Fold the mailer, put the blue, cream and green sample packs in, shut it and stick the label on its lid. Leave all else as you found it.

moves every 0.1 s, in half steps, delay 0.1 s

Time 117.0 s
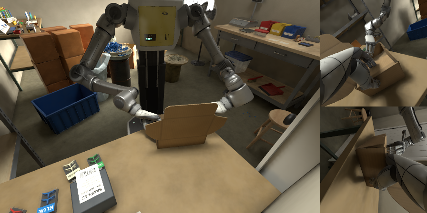C539 R498648371527568431596490527003t518546632i521565635m506565635r489566631e391610448 L550640387478598497596522516051t513481634i525414635m507414635r489416631e600606474

Rt504534480 L507526497489500481500t500498500i500501500m499500500r500501500
Rt504534480 L510524495480500482500i500505500r500502500
Rt504534480 L513520494477498485500t501497500i500505500r500503500
Rt504534480 L514518493473498487500t500497499i500501500m500501500
Rt504534480 L515514488472500489500t500493499i499503500m500502500
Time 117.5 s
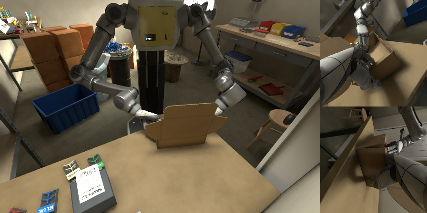C539 R497648371527568431596490527003t518546632i521565635m506565635r489566631e391610448 L552646385494598482598509515049t514480634i525415636m506414635r489418631e601609479

Rt504534480 L512512489471500490500t500493499m500503500
Rt504534480 L509510489467498493500t500495500i499505500r500501500
Rt504534480 L507510490468498494500t500495499i500506499m500503499r500502500
Rt504534480 L507506490472500496500t500494499i500507499m500503500r500503500
Rt504534480 L502504494478502497500t500494499i500507499m500503500r500503500
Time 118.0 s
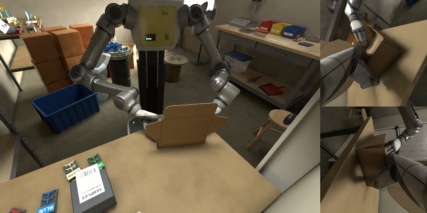C539 R498648371527568431596490527003t518546632i521565635m506565635r489566631e391610448 L555648380501589455599506514038t515471633i525417635m506418635r489420631e601615488

Rt504534480 L501502498486502500500t500494499i499507500m500503500
Rt504534480 L499500502489504502500t500494499i499507500m500504500r500502500
Rt504534480 L501498503491504503500t500493498i499507499m500504499r500503500
Rt504534480 L501498503490502505500t500493498i500508498m500504499r500504500
Rt504534480 L501498503490502505500t500493498i500508498m500504499r500504500
